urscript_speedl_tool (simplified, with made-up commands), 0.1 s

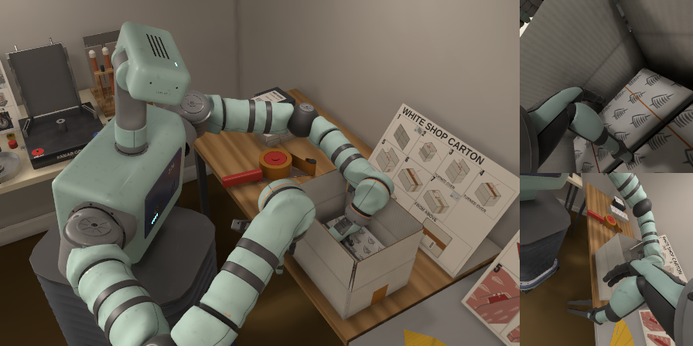R 44 705 595, -6 98 -20, 26 21 94, 53, tips 13 6 104, 18 72 105, 4 72 105. L 190 926 806, 6 100 3, 87 -7 49, 81, tips 13 12 103, 18 -91 104, 4 -91 104. Base. Camera 997, 0 64 77, 100 0 0

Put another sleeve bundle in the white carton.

right: speedl(in_tool([0.000, 0.000, 0.000, 0.00, 0.00, 0.00]), a=5)
right: rq_move(89)
right: set_thumb([0.000, 0.000, 0.000])
right: set_index([0.000, 0.000, 0.000])
right: set_middle([0.000, 0.000, 0.000])
left: speedl(in_tool([0.000, 0.042, -0.183, 0.00, 0.00, 0.00]), a=5)
left: rq_move(0)
left: set_thumb([0.000, 0.000, 0.000])
left: set_index([0.000, 0.000, 0.000])
left: set_middle([0.000, 0.000, 0.000])
set_base([0.000, 0.000, 0.00])
